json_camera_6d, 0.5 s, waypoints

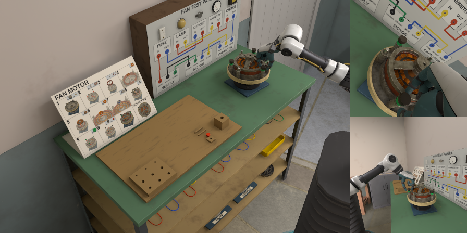R 414 -235 1643, 5 74 67, -66 -48 58, 15, tips 15 25 124, 15 68 125, 7 43 73, -10 40 64, -22 40 58. Base. Camera 1098, -4 -74 -67
{"arm": {"position": [0.414, -0.235, 1.643], "rotation": [-0.748, 0.474, -0.465, -0.662, -0.477, 0.578], "gripper": 0.015, "thumb": [0.015, 0.025, 0.124], "index": [0.015, 0.068, 0.125], "middle": [0.007, 0.043, 0.073], "ring": [-0.010, 0.040, 0.064], "little": [-0.022, 0.040, 0.058]}, "base": [0.000, 0.000, 0.000]}

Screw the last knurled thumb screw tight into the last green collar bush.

{"arm": {"position": [0.412, -0.236, 1.642], "rotation": [0.060, 0.667, -0.743, -0.997, 0.075, -0.013], "gripper": 0.015, "thumb": [0.014, 0.026, 0.124], "index": [0.015, 0.067, 0.125], "middle": [0.006, 0.043, 0.074], "ring": [-0.010, 0.040, 0.065], "little": [-0.021, 0.039, 0.059]}, "base": [0.000, 0.000, 0.000]}
